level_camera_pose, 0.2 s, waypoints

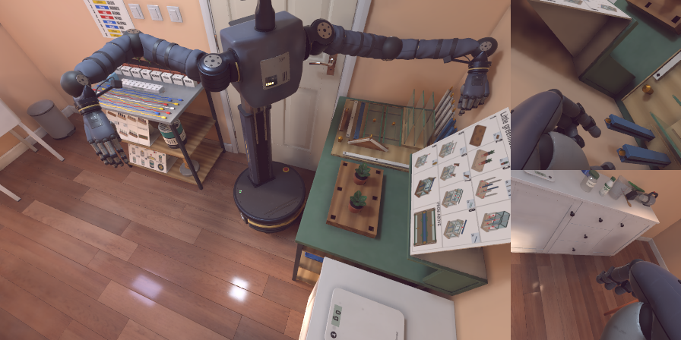R -492 554 546, 0 100 0, 46 0 -89, 96, tips 15 -12 123, 21 106 124, 4 106 125, -13 107 122, -28 104 102. L 783 686 796, 15 99 -6, 37 0 93, 19, tips 15 -23 125, 16 -70 125, 6 -43 74, -10 -40 66, -22 -39 60. Base. Camera 913, -6 79 61, 100 8 0
R377639386500600500546500411096t500500500i500500500m500500500r500500500l500500500 L696671449515599494537500593019t500500500i500500500m500500500r500500500l500500500 B500500500

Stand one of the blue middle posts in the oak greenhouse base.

L696673449516599494536500593019i499501500r500500498l501500498
